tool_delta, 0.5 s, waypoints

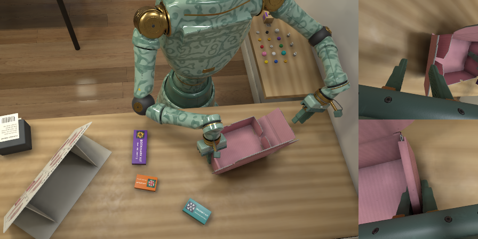R 216 1220 386, 13 92 -36, -93 -1 -37, 13. L 569 1112 529, -39 86 -34, -85 -47 -23, 41. Base. Camera 1243, 6 91 42, 100 -7 0

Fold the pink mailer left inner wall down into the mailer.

R499500503500501500499 L498457549482500500503 B500500500
